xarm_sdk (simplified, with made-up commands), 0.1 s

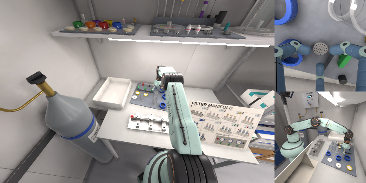R 577 -370 39, 1 0 -100, 79 61 1, 40, tips 0 -28 132, 24 14 133, -25 14 133. Base. Camera 41 170 724, 63 -35 -69, -48 -87 0
arm.set_servo_cartesian([576.7, -370.0, 39.3, 179.6, 0.3, 127.5])
arm.set_gripper_position(239)
arm.move_thumb(0.0, -27.9, 132.4)
arm.move_index(24.2, 14.2, 132.6)
arm.move_middle(-24.6, 13.5, 132.9)
base.move(0.0, 0.0, 0.0)

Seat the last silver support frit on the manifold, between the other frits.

arm.set_servo_cartesian([576.1, -370.3, 39.1, 179.7, 0.6, 127.2])
arm.set_gripper_position(241)
arm.move_thumb(0.0, -28.0, 132.4)
arm.move_index(24.3, 14.3, 132.6)
arm.move_middle(-24.7, 13.5, 132.8)
base.move(-0.1, 0.2, 0.0)
